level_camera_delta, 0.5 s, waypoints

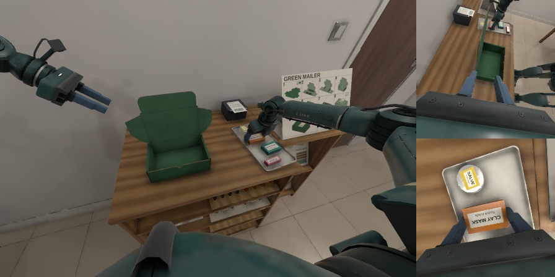R 228 474 533, -8 97 24, 95 0 32, 84. L -312 218 394, 69 70 19, 27 0 -96, 39. Base. Head -15 42. Camera 497, 0 67 74, 100 0 0

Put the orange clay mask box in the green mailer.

R495430498500500500494 L500500500 B500500500
